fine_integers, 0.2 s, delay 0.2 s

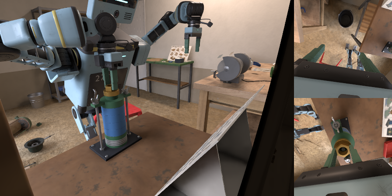R 425 -213 258, 1 0 -100, 100 -5 1, 40. L 455 336 349, 0 0 -100, 0 -100 0, 110. Base. Camera 935 -556 422, -65 68 -34, 73 68 -2
42514,-21267,25792,22708,21661,91,3956,45514,33566,34860,31413,10,-7,11000,0,0,0

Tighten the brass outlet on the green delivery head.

42562,-21496,25683,30225,8428,212,2850,45521,33491,34930,31417,10,7,11000,9,-5,-2
